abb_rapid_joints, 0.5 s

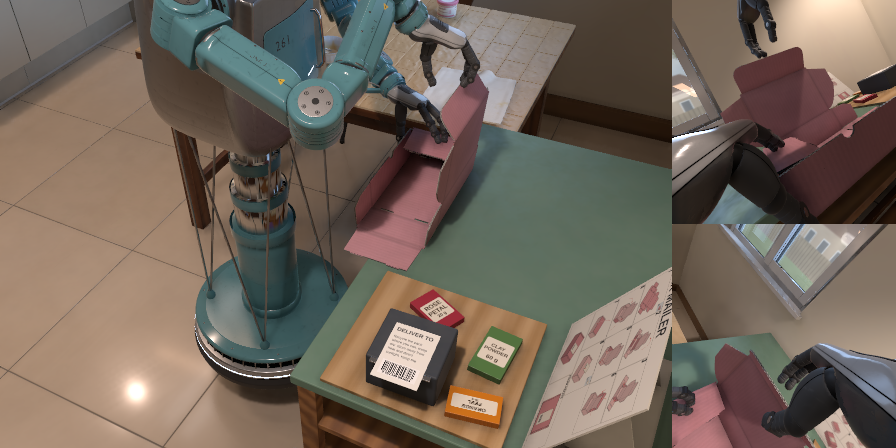R joints 75 13 -66 115 36 -99 62, 459 29 1080, 11 3 -99, 93 34 11, 44, tips 15 17 125, 21 76 125, 4 77 125. L joints -9 40 -36 123 150 26 -106, 377 119 852, 42 -40 -81, -85 14 -51, 96, tips 15 11 123, 21 -103 125, 5 -108 125. Torso joints 343. Base. Camera 832 -1138 1780, -36 66 -66, 89 46 -2
T_ROB_R: MoveAbsJ [74.8,12.9,-65.6,115.0,35.9,-99.0,61.9], vmax, fine, tool0;
T_ROB_R: g_MoveTo 44.1;
T_ROB_R: Set_thumb [14.8,17.2,124.6];
T_ROB_R: Set_index [21.2,75.8,125.1];
T_ROB_R: Set_middle [4.3,76.6,125.2];
T_ROB_L: MoveAbsJ [-8.8,39.9,-36.4,122.8,149.6,26.2,-106.5], vmax, fine, tool0;
T_ROB_L: g_MoveTo 96.0;
T_ROB_L: Set_thumb [15.0,10.9,123.3];
T_ROB_L: Set_index [21.2,-103.1,124.8];
T_ROB_L: Set_middle [4.9,-107.6,125.0];
Set_torso [343.3];
Set_base [0.0,0.0,0.0];

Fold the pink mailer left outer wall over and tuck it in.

T_ROB_R: MoveAbsJ [75.1,18.9,-71.1,126.6,41.1,-96.4,64.6], vmax, fine, tool0;
T_ROB_R: Set_index [21.2,76.5,125.1];
T_ROB_L: MoveAbsJ [3.3,52.4,-47.6,119.5,146.7,18.3,-101.8], vmax, fine, tool0;
T_ROB_L: Set_thumb [15.1,11.9,123.1];
T_ROB_L: Set_index [21.3,-105.4,124.3];
T_ROB_L: Set_middle [3.3,-105.9,125.9];
Set_base [-0.1,0.0,0.0];
